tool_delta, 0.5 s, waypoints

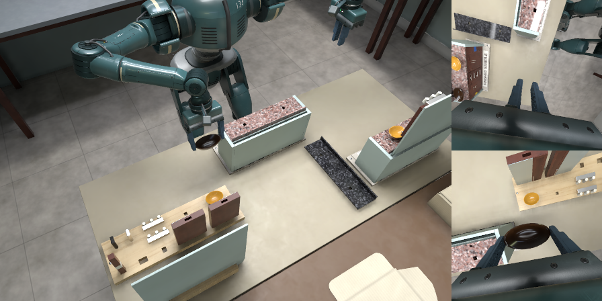R -56 820 641, 11 97 -22, -88 -1 -47, 90. L 375 658 940, 0 100 0, -48 0 88, 18. Base. Camera 1039, 0 81 59, 100 0 0

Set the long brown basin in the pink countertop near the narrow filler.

R460370480500499500497 L500500500
